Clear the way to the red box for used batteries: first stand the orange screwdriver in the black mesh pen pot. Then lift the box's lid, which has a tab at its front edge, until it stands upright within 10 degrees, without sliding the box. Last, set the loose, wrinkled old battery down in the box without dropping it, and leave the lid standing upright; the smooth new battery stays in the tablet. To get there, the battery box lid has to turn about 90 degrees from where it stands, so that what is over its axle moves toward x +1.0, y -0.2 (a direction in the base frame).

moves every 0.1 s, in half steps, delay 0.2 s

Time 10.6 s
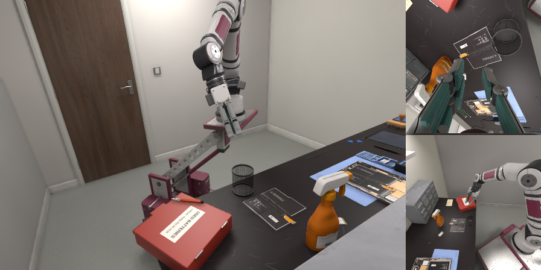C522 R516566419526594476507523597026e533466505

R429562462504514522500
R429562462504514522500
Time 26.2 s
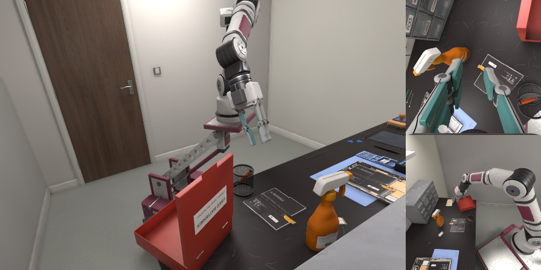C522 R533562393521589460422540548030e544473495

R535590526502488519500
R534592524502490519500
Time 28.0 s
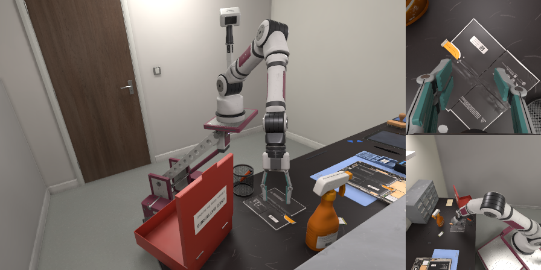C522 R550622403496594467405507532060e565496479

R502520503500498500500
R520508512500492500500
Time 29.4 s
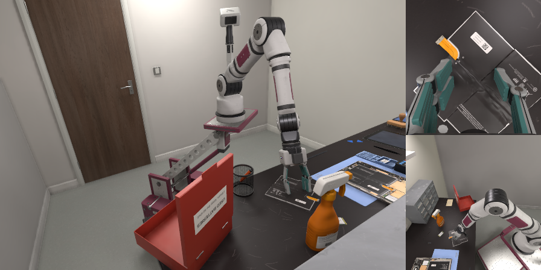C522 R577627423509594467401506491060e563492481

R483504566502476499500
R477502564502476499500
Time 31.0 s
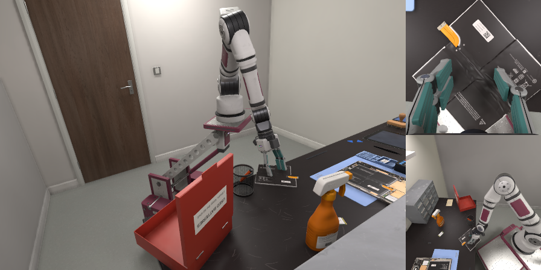C522 R567627456522594474414507450060e530486480

hold
hold
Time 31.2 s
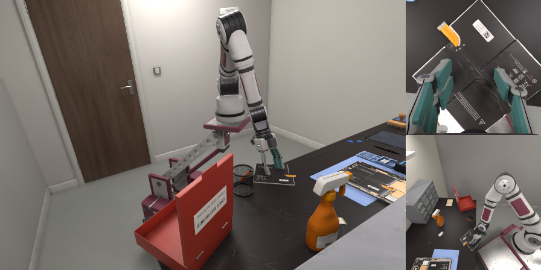C522 R565627459523594475415507447060e528486480

hold
R492478506507504489500
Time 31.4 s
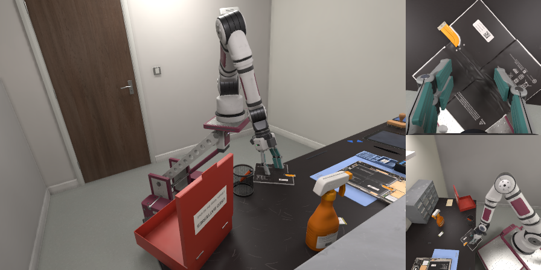C522 R565627459523594474415507447060e527486480

R483456511511510479500
R471456512512514470500
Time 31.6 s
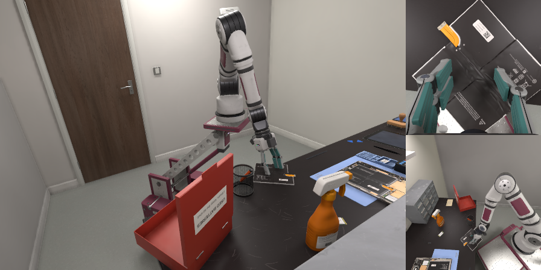C522 R565627459524594475415508447060e527486480

R471472515512514467500
R470480516511514466500
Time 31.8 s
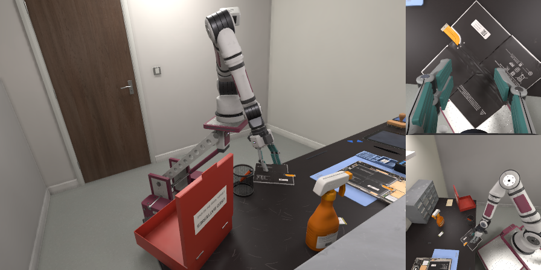C522 R563622460531592478414518452060e518484483

R470484516511514466500
R468488518513514465500
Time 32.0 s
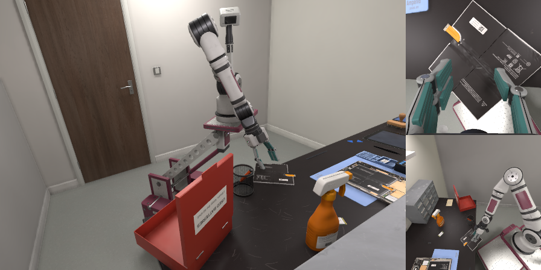C522 R560620462541589480415530457060e502486487

R468488518514516466500
R467490516512516467500
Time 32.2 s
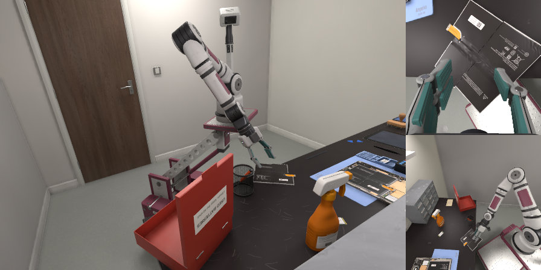C522 R556618464551584481417542463060e485492491

R468494518511514466500
R468500518511514466500
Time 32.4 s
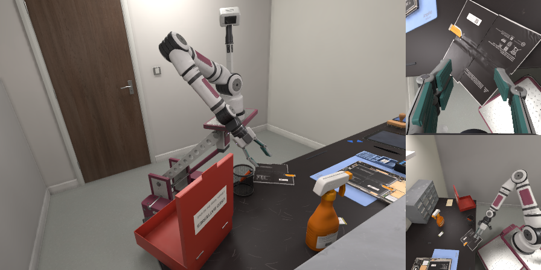C522 R553617465560578482421554471060e471499498

R470504516512514467500
R471510515512514467500
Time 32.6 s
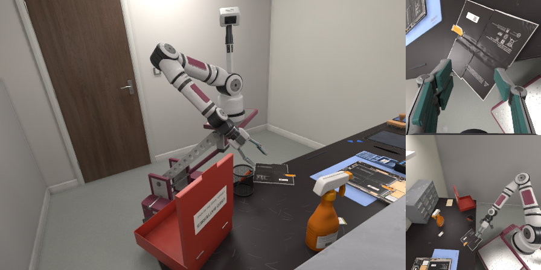C522 R549617467568571482427565477060e458508506

R471512515512516467500
R474514515512516467500
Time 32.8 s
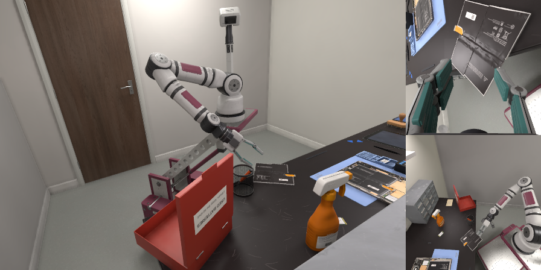C522 R546618469576563481435574484060e449518514

R476516514512514467500
R474518513512514467500e475586565
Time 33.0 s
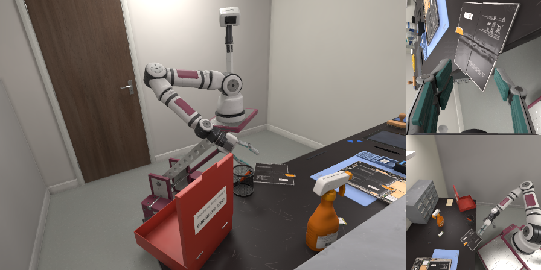C522 R543619470582554479444582492060e442529523

R479520512512514470500e484580558
R492522506512512473500
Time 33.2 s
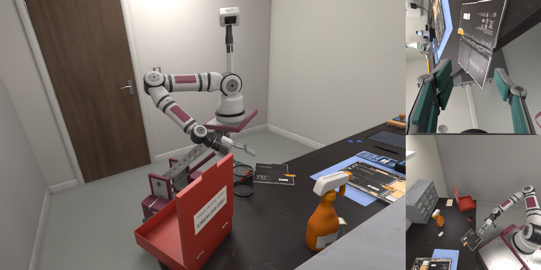C522 R540621472587544476455589498060e438540532

R503520500510510477500
R504512499506506488500
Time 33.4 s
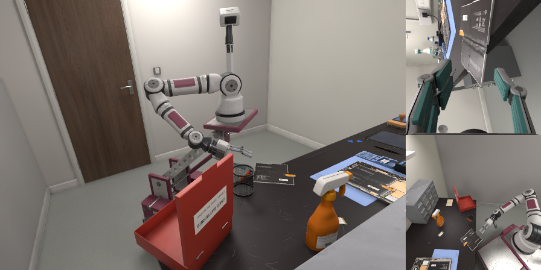C522 R537624473590535473465593504060e436548538

hold
R500498500500500500500
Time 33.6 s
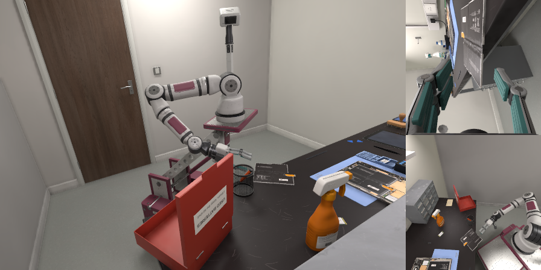C522 R538626472591529471472596509060e435556541

hold
R503500500499500498470
R507508499496500488500
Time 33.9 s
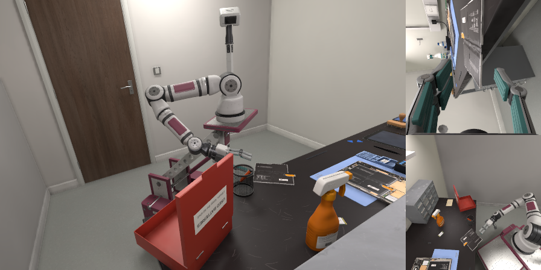C522 R538626472591528471473596509060e435558542

R513516497491500476500
R518522496491500469500
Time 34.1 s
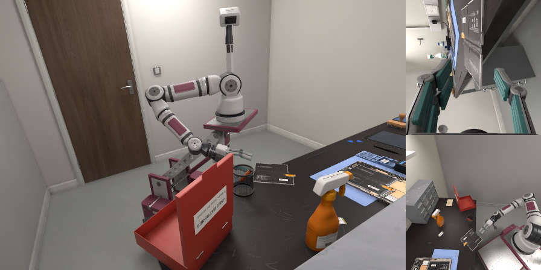C522 R538626472592528471473596508058e435559542

R519522495491500469500e523598513
R525516493491500476500e520568490
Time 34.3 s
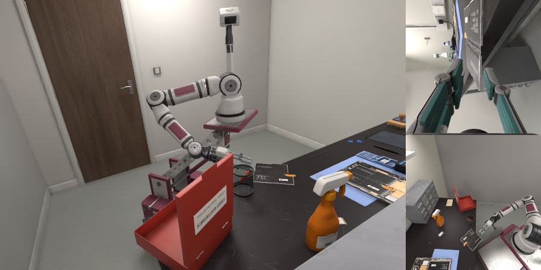C522 R539628472594519470482598506030e436568544

R533508490496500485500e515538473
R535504490e510516464
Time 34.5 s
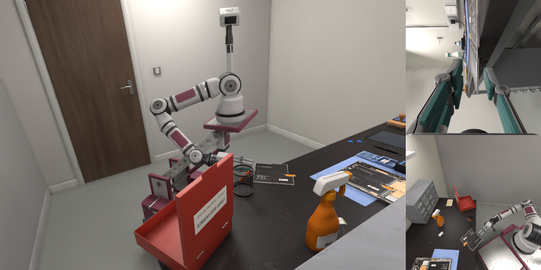C522 R541631471595506470494600502030e439579546

R534500491e507504464
R520498497e503498478
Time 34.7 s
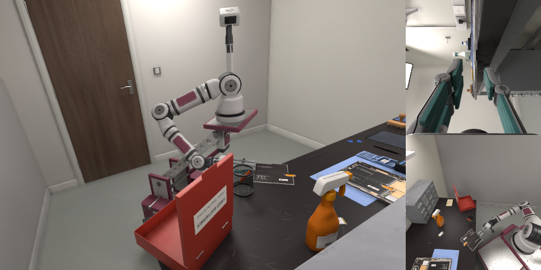C522 R544632470595500470500600500030e440583543

Re501500494
hold
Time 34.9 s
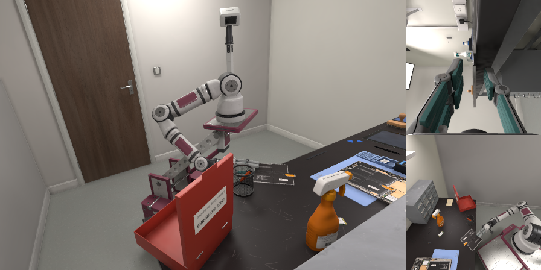C522 R548632469595499470501600500030e441584539

hold
hold
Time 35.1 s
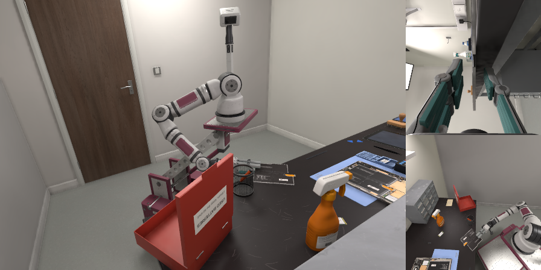C522 R549632469595500470501600500030e441584538

hold
R500498500
hold
R500498500
R500498500
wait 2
R500498500499500498470
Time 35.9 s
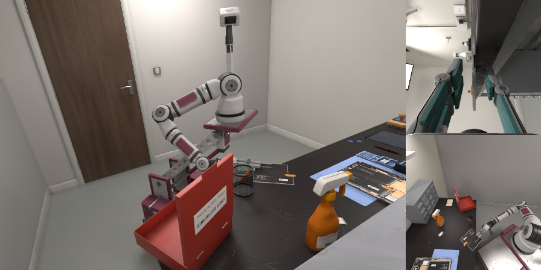C522 R549632468595500470500600500030e441584539

hold
hold
hold
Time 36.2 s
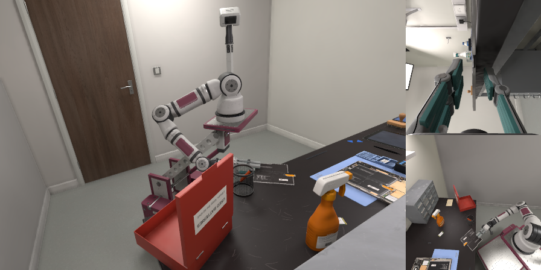C522 R549632468595499470501600500028e441584539

hold
hold
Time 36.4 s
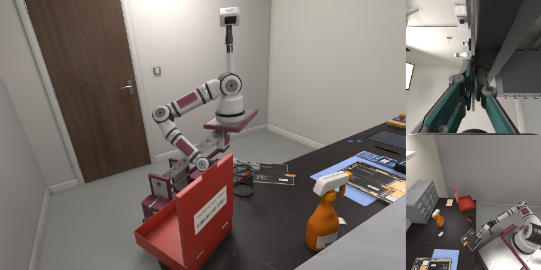C522 R549632468595499470501600500004e441584539

R497478505
R486442511501502502500
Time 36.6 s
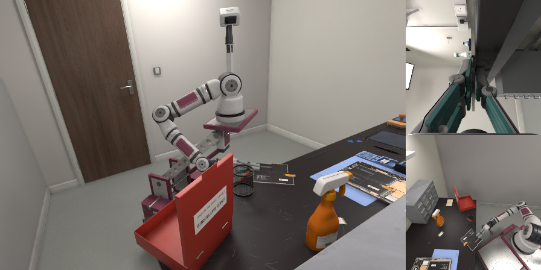C522 R549632468595499470501600500004e441584539

R480410516
R476394519500500500500
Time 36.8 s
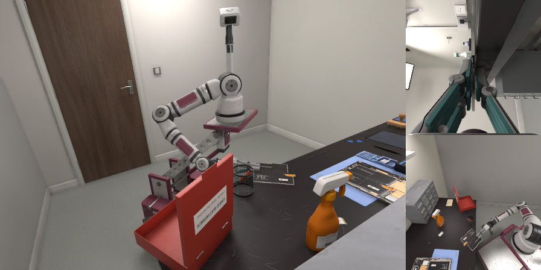C522 R549631469595499470501600500004e441583539

R472392517
R463390511500500500500
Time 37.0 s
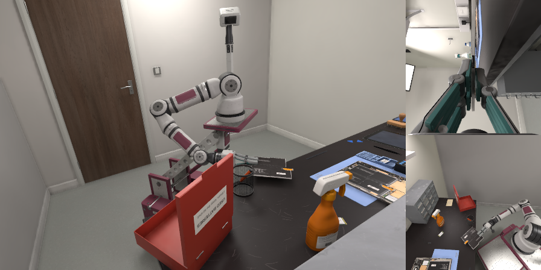C522 R546622470595501469499600501004e438575542

R450400498500502500500
R434416483
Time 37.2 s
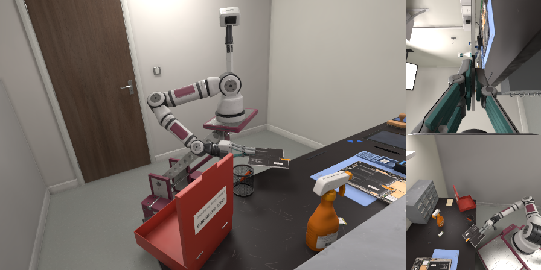C522 R543611472595501469499600501004e436565546

R418436467499502498500
R411456455500504500500
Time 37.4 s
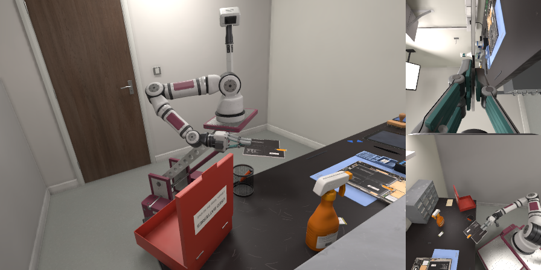C522 R538600472595503469497600502004e434553549

R407470446501504502500
R406478442500504503500
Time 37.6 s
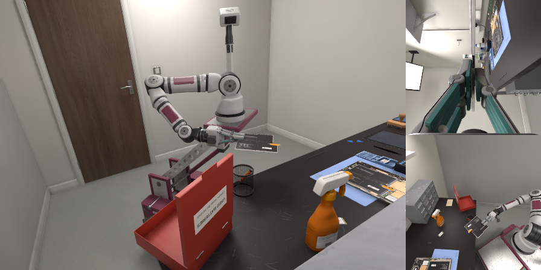C522 R530593469595503468497600502004e435544551

R409484439500504503500
R410486434502506503500
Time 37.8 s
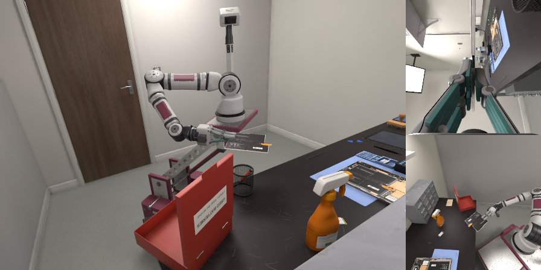C522 R519589464594504467496600503004e435538551

R415490427503508508500e506490465
R418494425505510509500
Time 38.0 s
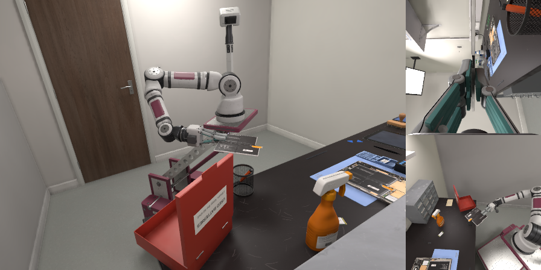C522 R509587457594506466495600503004e436535548

R421496419506512511500
R425500414505514513500
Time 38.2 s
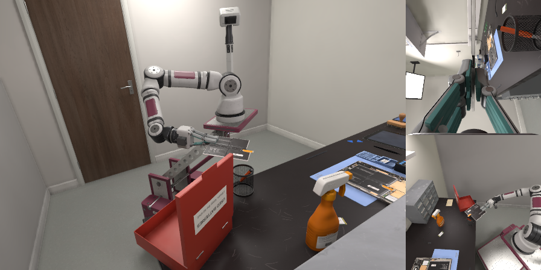C522 R500586450593509464492600505004e436534544

R431504412508514517500
R432508411509516518500
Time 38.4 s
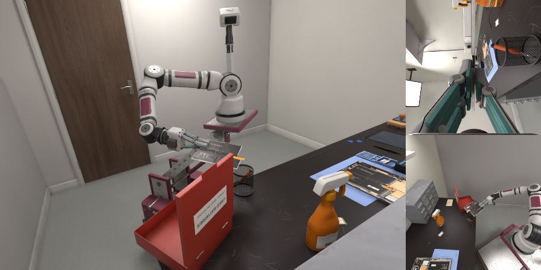C522 R491586441591514461488599508004e438532539

R436508408508516517500
R434508407506516518500e519506434
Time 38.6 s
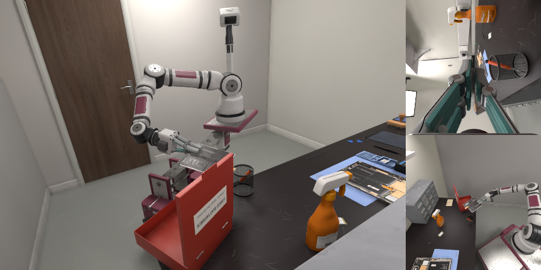C522 R483586432588521457483598512004e439530532

R437512407508516519500e523508431
R437514407509518518500e527510428
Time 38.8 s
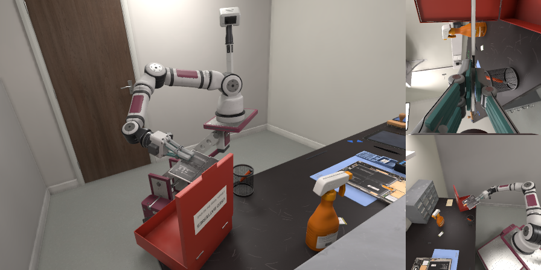C522 R476587422584528453477596516004e442529525

R455526421509516518500e528516435
R480546442507514515500e520522454
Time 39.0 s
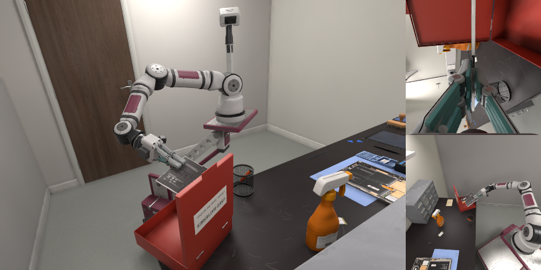C522 R468588412579535450472594521004e444530517

R500548467503510510500
R501526489
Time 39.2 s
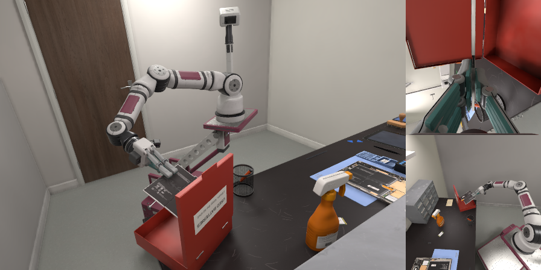C522 R463590403574542447467591526004e447531510

hold
hold
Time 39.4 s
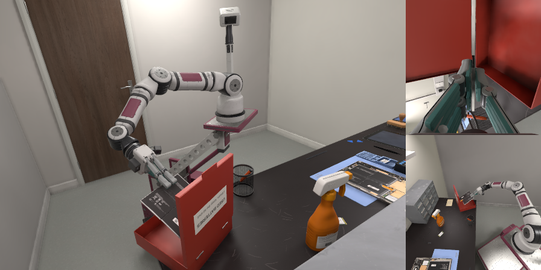C522 R463596399570546445465589529004e449533506

hold
hold
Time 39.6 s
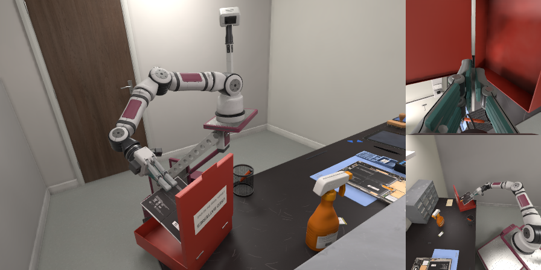C522 R463597398569546445464589529004e449533506

R509518495
R517538489
R523548487
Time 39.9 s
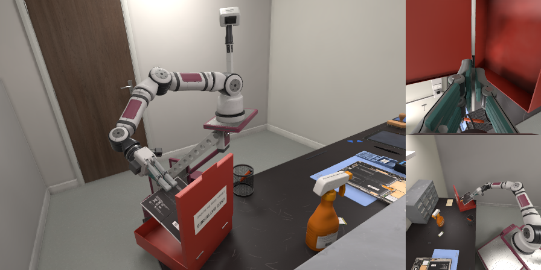C522 R463597398569546445464589529004e449533506

R521546488
R517540492
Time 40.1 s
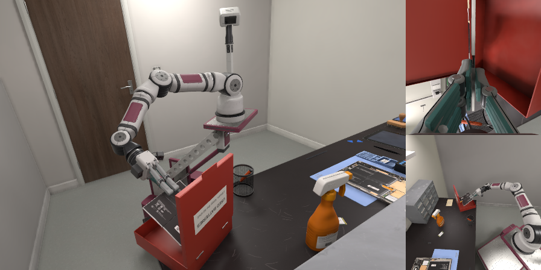C522 R464601397570546445464589529004e449537504

R511530494
R509524495
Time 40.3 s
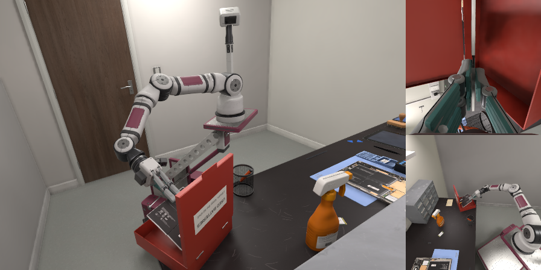C522 R467607395570546445464589529004e450540502

R508516497
R503508500
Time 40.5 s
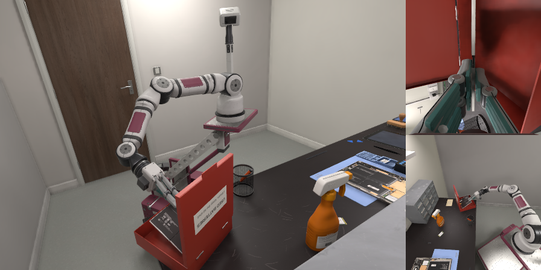C522 R468611394570546445464589529004e450543501

hold
hold
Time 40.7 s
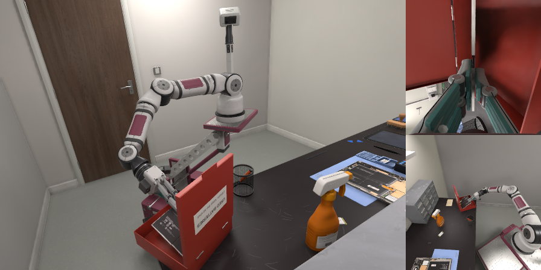C522 R469613394570546445464589529004e451545500

hold
R501496502501502502540
